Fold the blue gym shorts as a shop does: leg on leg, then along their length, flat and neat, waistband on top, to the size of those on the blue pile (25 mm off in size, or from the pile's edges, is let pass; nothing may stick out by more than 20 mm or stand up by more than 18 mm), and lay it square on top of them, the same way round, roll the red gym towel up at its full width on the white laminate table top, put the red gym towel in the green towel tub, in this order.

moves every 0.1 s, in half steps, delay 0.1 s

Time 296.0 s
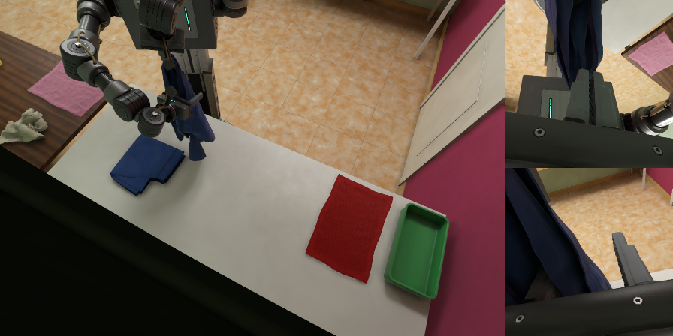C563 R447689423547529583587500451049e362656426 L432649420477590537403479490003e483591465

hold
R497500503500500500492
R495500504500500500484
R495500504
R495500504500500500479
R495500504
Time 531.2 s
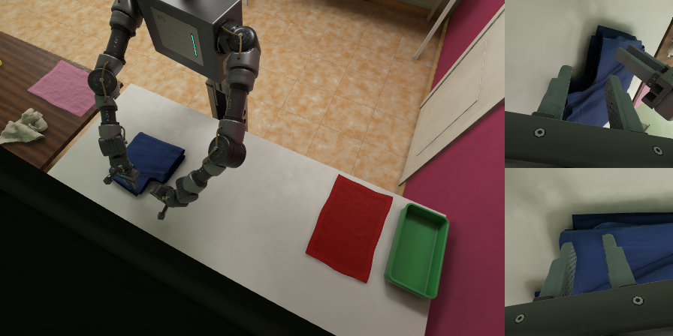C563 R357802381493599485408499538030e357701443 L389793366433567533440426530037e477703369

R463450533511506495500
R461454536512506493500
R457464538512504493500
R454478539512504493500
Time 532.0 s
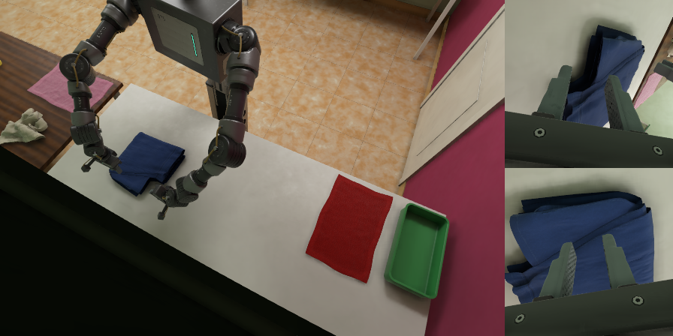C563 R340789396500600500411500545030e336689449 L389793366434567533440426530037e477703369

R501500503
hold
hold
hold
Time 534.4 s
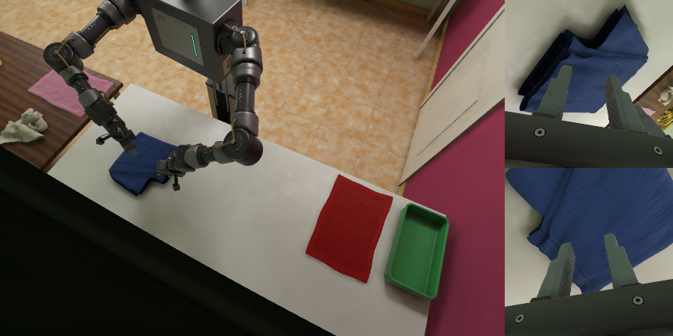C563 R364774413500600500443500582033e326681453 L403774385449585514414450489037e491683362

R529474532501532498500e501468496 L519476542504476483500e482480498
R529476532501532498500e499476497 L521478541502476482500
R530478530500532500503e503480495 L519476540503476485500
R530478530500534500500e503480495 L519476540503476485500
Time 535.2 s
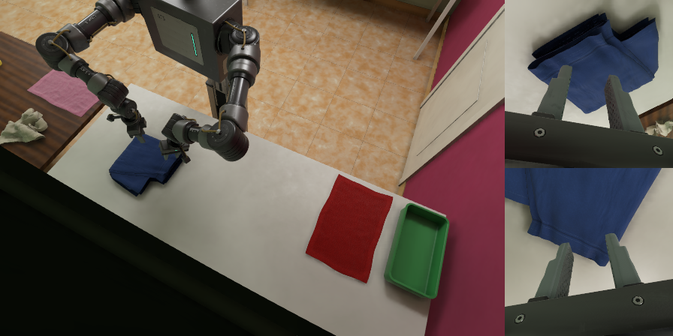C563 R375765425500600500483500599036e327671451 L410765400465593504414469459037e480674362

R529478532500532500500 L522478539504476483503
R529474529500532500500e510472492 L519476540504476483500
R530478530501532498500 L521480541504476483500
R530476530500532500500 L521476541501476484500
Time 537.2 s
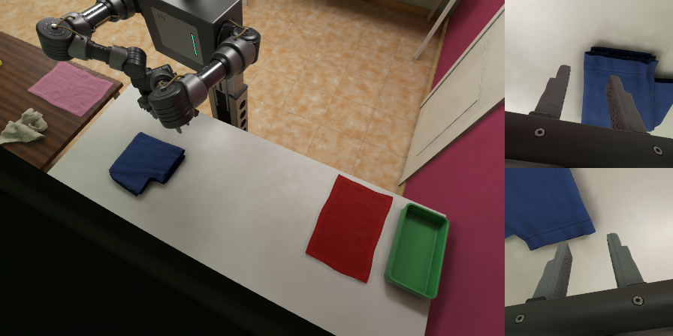C563 R395750446500600500556500583039e340653446 L423750427500600500444500417040e441652377

B495500475
B493500467
L498498503 B492500461
R500498504500502500500 B491500454
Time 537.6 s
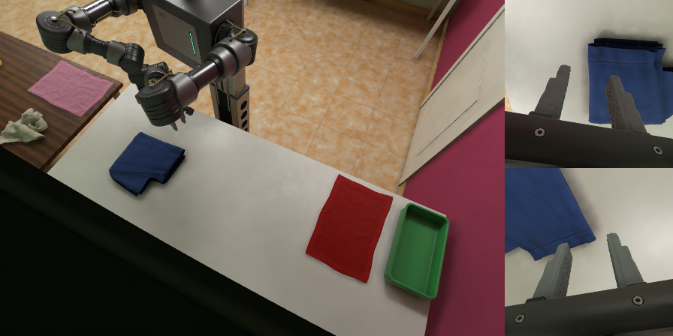C563 R391750453500600500563500577039e337653458 L417750432500600500436500423040e430652380

B489500449
B488501443
B487501438
B487501434
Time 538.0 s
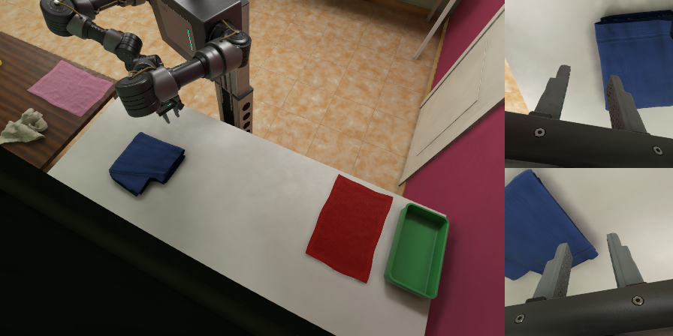C563 R385749468500600500576500565039e333653482 L408750442500600500424500435040e412652389

L499500502 B486501429
B485501425
B484501422
B483501420
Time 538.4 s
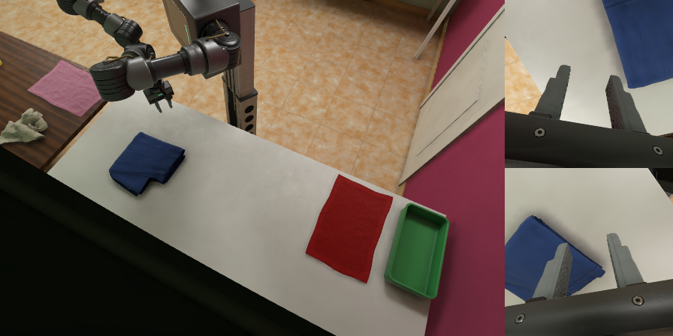C563 R383749485500600500587500549039e334653504 L400750455500600500413500451040e396652400

B483501419
R502500500 B483501416
B483501417
B482501415
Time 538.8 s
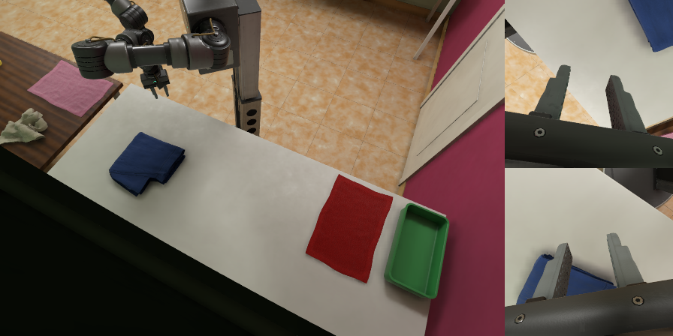C563 R384749507500600500597500526039e341653538 L394750474500600500403500474040e377652421

B483501416
B484501418
B484501420
B484501423
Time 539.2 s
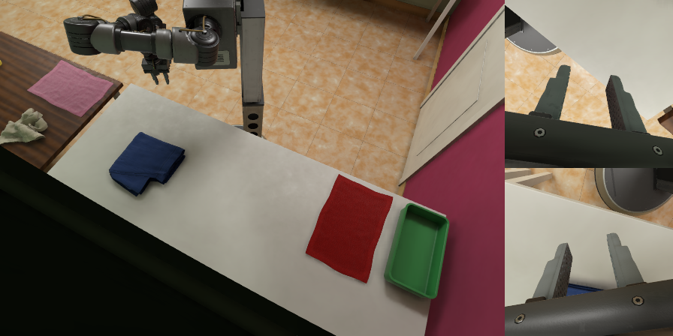C563 R392750531500600500600500498039e362653576 L392750497500600500400500502040e360652454

B484501425
B485501431
B486501434
B488501440
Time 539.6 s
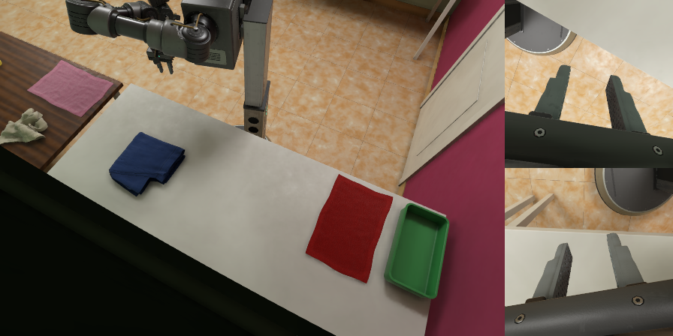C563 R403749547500600500597500477039e383653597 L396750513500600500403500523040e355652479

B489501445
B490501451
B491501457
B492501464
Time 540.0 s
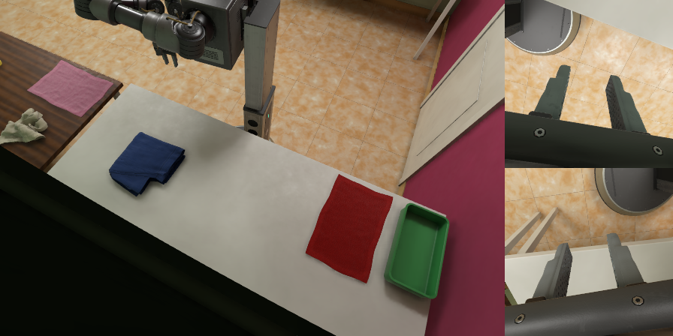C563 R413750557500600500593500462039e401653609 L400750525500600500407500538040e355652497

L500500497 B494501471
R500500497 B495501477
B497501485
R497500497 B499501492
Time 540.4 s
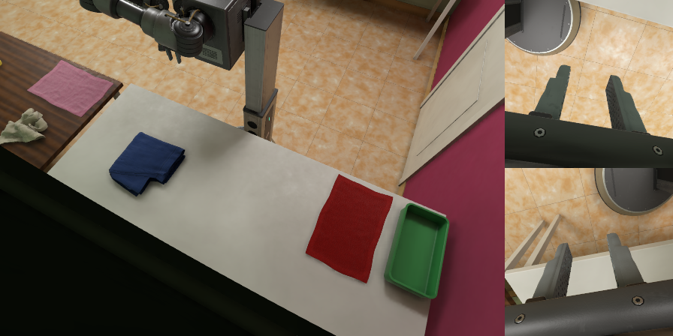C563 R418749561500600500590500455039e410653614 L403750530500600500410500544040e355652505

B498501498
L499500499 B493501500
B487500501
B480500501
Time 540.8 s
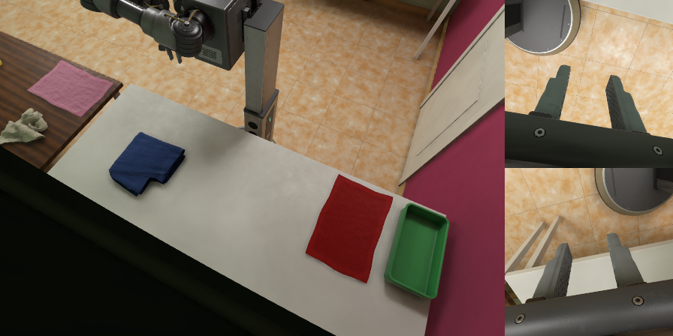C563 R420750560501600500589499455039e413653613 L405750529500600500411500545040e358652505

B472500502
B465500502
B459500503
B454500502
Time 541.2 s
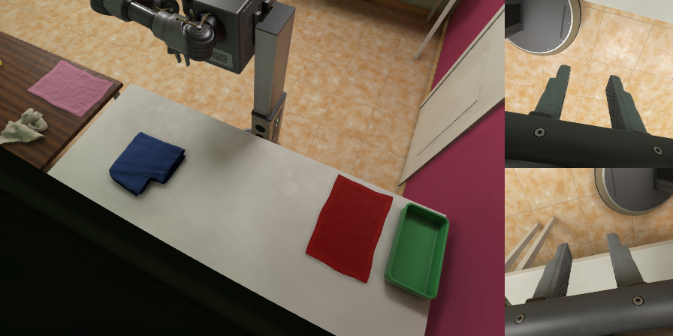C563 R433750553500600500589500455039e426653607 L418750523500600500411500545040e371652498

B449500502
B444500502
B440500501
B436500501
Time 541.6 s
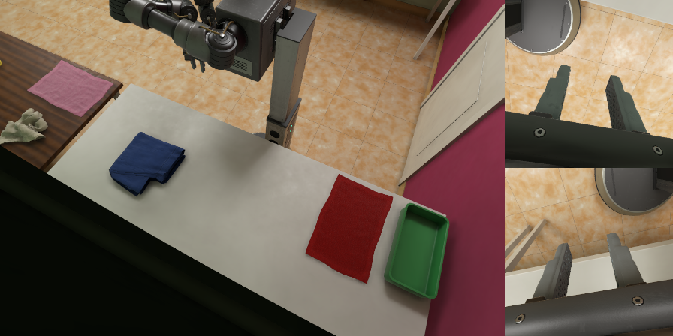C563 R455750542500600500589500455039e447653596 L439750512500600500411500545040e392652487

B433500501
B430500501
B428500501
B427500501
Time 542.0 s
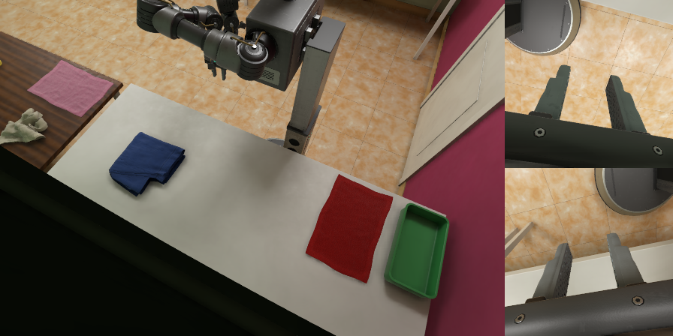C563 R482750529500600500589500455039e474653582 L467750498500600500411500545040e419652473

B428500500
B429500500
B430500500
B431500501
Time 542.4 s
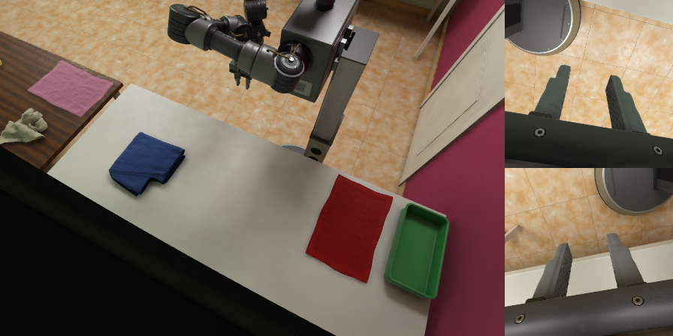C563 R510749515500600500589500455039e502653568 L495750484500600500410500545040e447652460

B434500501
B437500500
B441500500
B445500500
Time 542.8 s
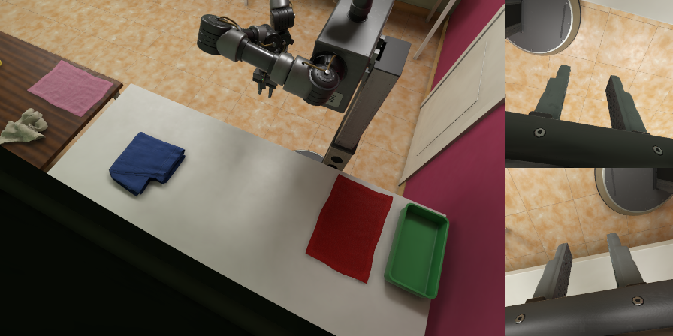C563 R535749502500600500589500455039e527653556 L520750471500600500410500545040e472652447

B451500500
B457500500
B462500500
B469500500
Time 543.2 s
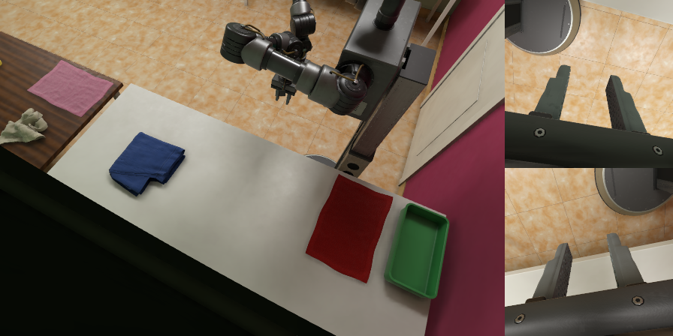C563 R552749493500600500589500455039e544653547 L537750463500600500410500544040e490652438

B475500500
B482500500
B489500500
hold
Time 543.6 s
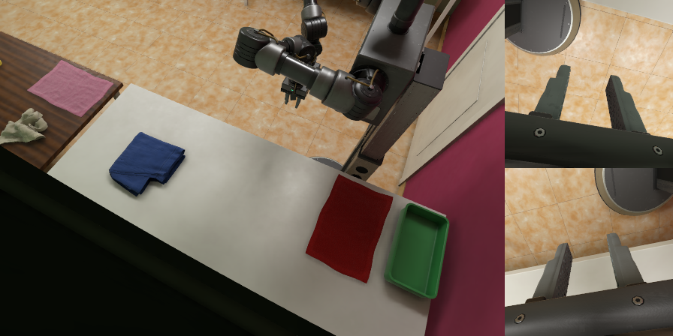C563 R560749489500600500590500455039e552653543 L545749459500600500410500544040e497652434

B499500503
B499500508
B497500516
B495500523
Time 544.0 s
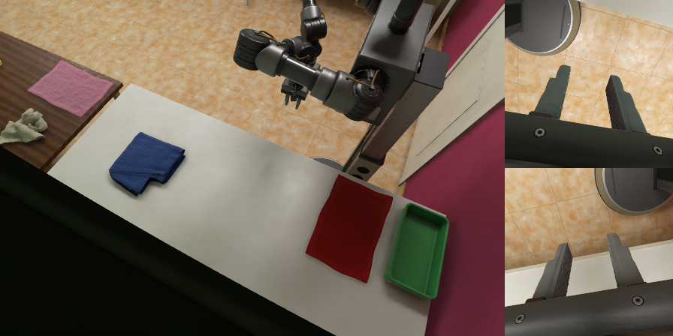C563 R559750488500600500591500458039e550653541 L545750457500600500409500542040e498652431

R504498496500498500500 L504498496 B494500531
B493500538
R499500499 B492499544
B490499549
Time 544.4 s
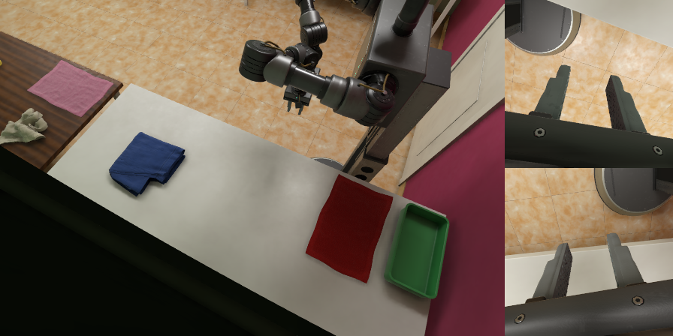C563 R558749479500600500595500469039e543653531 L547750446500600500405500532040e504652415

B489499554
B488499559
B488499564
L502500496 B487499568
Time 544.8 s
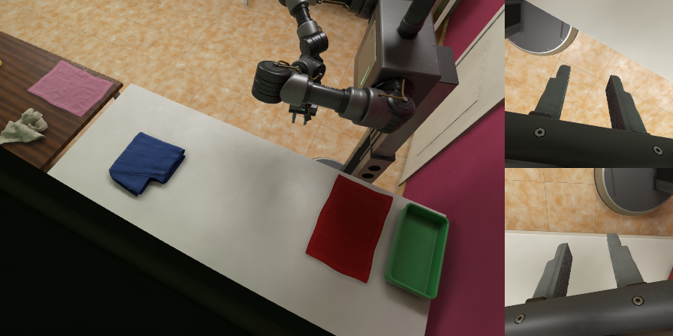C563 R558749464501600500599499486039e534653513 L553750430500600500401500515040e515652392

B486499572
B485499576
R502500499 B485499579
B484499581
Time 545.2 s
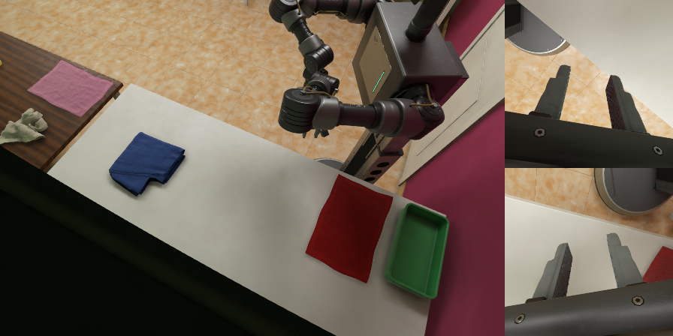C563 R560750448501600500600499506039e528653494 L562750414500600500400500495040e530652372

B484498583
B484498584
B484498583
B483498582
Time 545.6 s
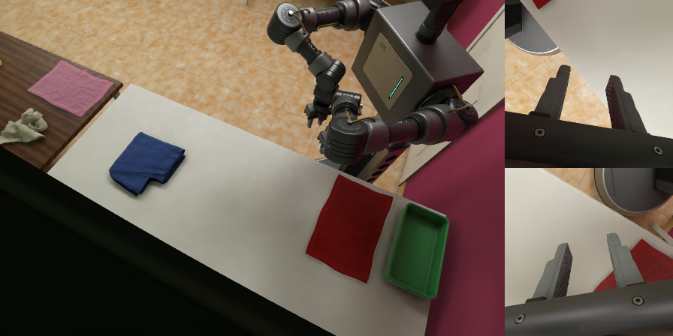C563 R570750426500600500594499534039e526653458 L582750394500600500406500467040e566652343

B483498583
B484498582
B485498579
B485498578
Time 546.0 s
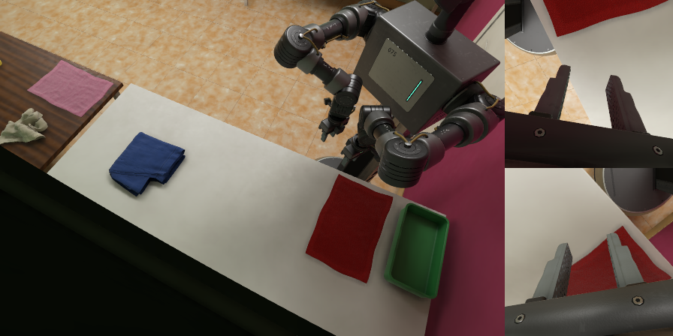C563 R582750412500600500584500554039e531653437 L600750383500600500415500447040e592652332

B485499575
B486499572
B487499569
B488499566
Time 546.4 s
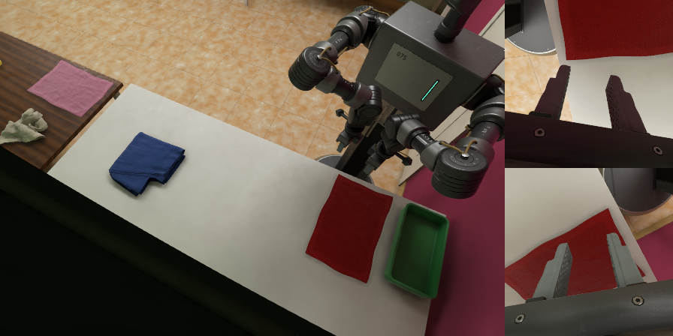C563 R598750400500600500568499573039e544653408 L623750377500600500431500427040e633652324

B488499561
B489499555
B490499550
B492499544
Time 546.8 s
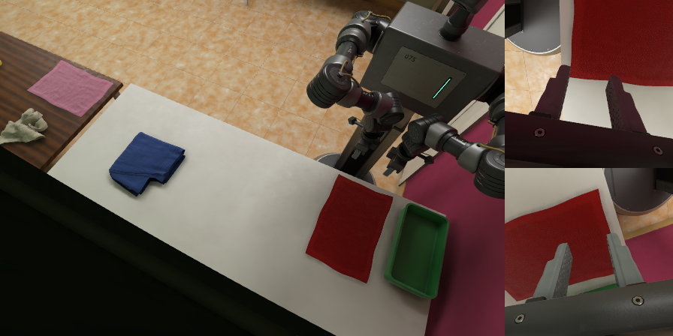C563 R610750394500600500556499583039e554653396 L638750375500600500443500418040e653652325

L497500501 B493499538
L497500500 B494499532
R497500500 L497500500 B495499525
B497499518
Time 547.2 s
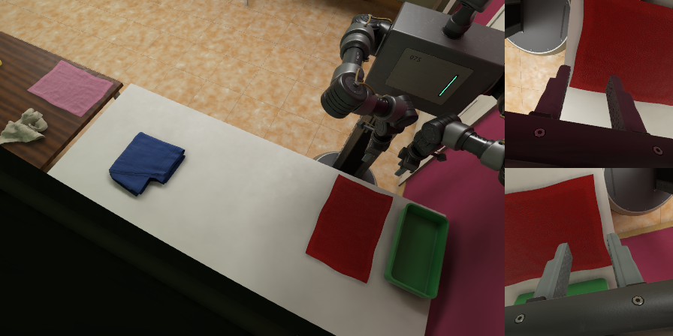C563 R619750391500600500546500589039e565653385 L649750376500600500453500412040e672652328

B498499512
hold
hold
hold
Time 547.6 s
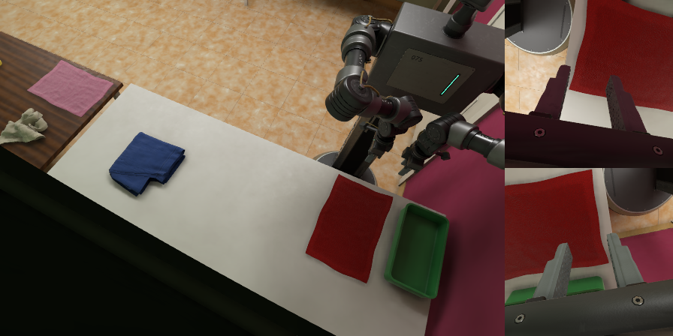C563 R620750391500600500544500590039e566653384 L651750376500600500455500411040e675652329

B500500500 E507502
E529507
E557513
E577517
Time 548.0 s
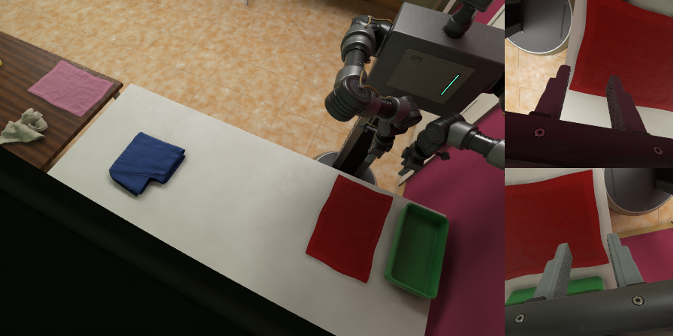C563 R620750391500600500544500590039e566653384 L651750376500600500455500411040e675652329

E577517
E556513
hold
hold
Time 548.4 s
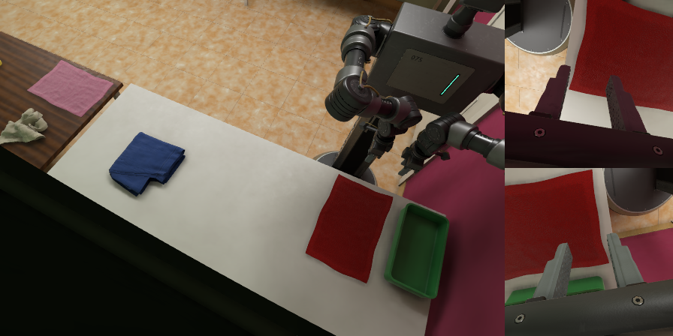C563 R620750391500600500544500590039e566653384 L651750376500600500455500411040e675652329

hold
hold
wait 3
R500504500 L500504500
R500514500e500514500 L500514500e500514500
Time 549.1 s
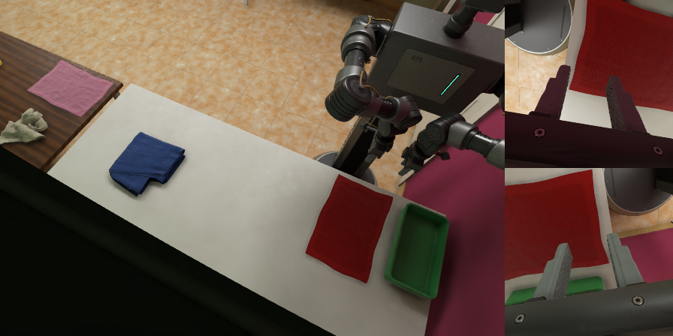C563 R620750391500600500544500590039e566653384 L651750376500600500455500411040e675652329

R500528500e500528500 L500528500e500528500
R500540500e500540500 L500540500e500540500
R500548500e502548499 L500548500e500550500
R500556500e501556497 L500556500e499556498
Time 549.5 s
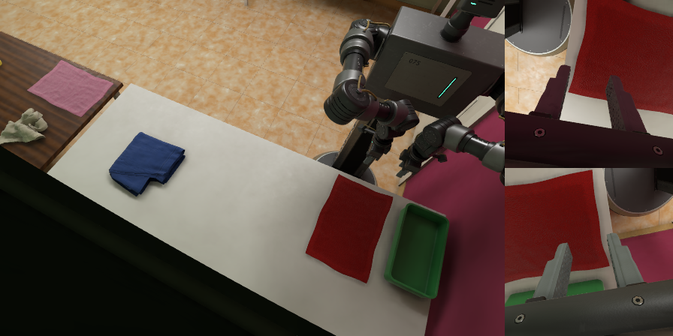C563 R620756391500600500544499590039e567661383 L651756376500600500455500411040e675660328

R500548500e500548500 L500548500e500548500
R500544500e500546500 L500544500e500544500
R500544500e500544500 L501542502e500544500
R501542502e500542500 L501542502e500542500
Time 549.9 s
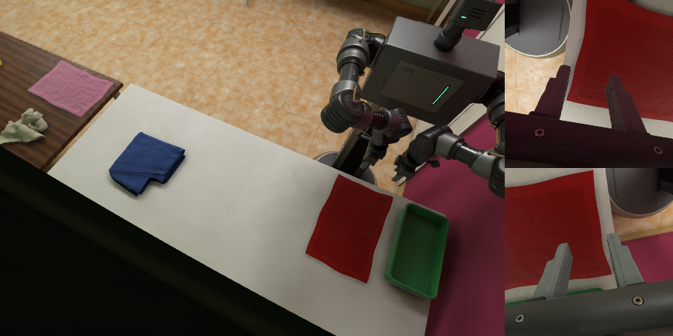C563 R620766391500600500544500590039e567671383 L651767376500600500455500411040e675670328

R500544500e500544500 L500544500e500544500
R500542500e500542500 L500542500e500542500
R500542500e500542500 L500542500e500542500
R500542500e500542500 L500542500e500542500
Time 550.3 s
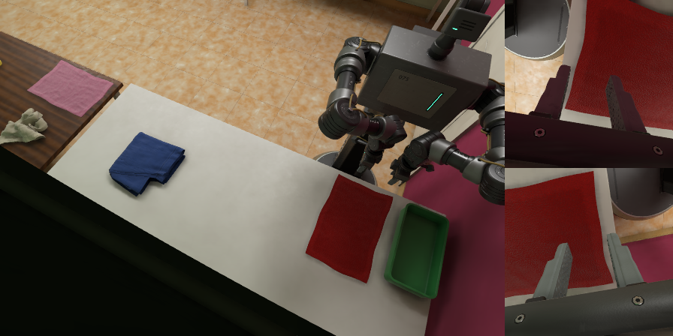C563 R620775391500600500544500590039e567680383 L651775376500600500455500411040e675679328

R501540502e500542500 L500542500e500542500
R500542500e500542500 L500542500e500542500
R500540500e500540500 L500540500e500540500
R500538500e500538500 L500538500e500538500
